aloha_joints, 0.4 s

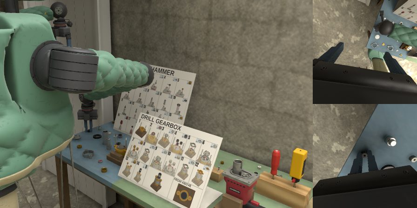R joints 78 -11 -113 70 85 -66 47, 671 353 14, 0 0 -100, 61 -79 0, 15. L joints 101 77 -85 117 -81 102 -141, 625 477 479, 0 0 -100, -3 -100 0, 110. Torso joints 745. Base. Camera -545 -955 762, 78 53 -32, 57 -82 1
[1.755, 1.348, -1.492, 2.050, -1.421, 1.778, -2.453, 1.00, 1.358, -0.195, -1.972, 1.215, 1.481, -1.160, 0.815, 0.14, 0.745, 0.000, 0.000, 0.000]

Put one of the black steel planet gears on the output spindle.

[1.756, 1.347, -1.492, 2.051, -1.421, 1.778, -2.452, 1.00, 1.400, -0.143, -1.948, 1.311, 1.481, -1.184, 0.848, 0.00, 0.745, 0.000, 0.000, 0.000]
